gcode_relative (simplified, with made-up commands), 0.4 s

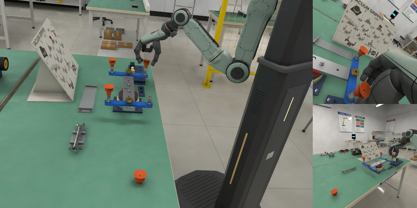R 406 286 968, 3 3 -100, 73 68 4, 42, tips 20 26 149, 30 87 150, 8 86 150, -14 48 80. Base. Camera -626 1004 1432, 69 -54 -48, -56 -82 11

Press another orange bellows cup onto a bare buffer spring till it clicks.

G91 G1 X0.0 Y0.0 Z0.0 A0.0 B0.0 C0.0 S29.3
M100 (thumb) 0.2 4.6 0.0
M100 (index) 0.0 -4.7 0.0
M100 (middle) 0.0 -6.0 0.0
